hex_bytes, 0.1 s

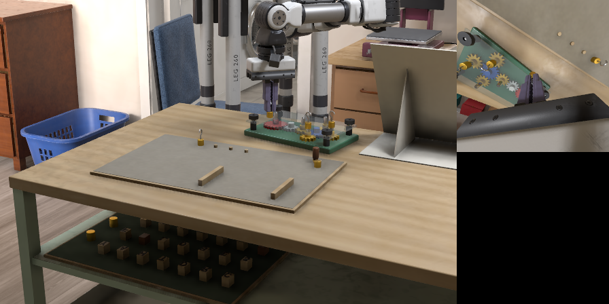R 100 503 1822, -1 100 -1, -96 -1 -28, 3. Base. Camera 604, 0 32 95, 100 1 0

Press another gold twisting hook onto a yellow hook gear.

83B69E7FE806819668FF0800800800
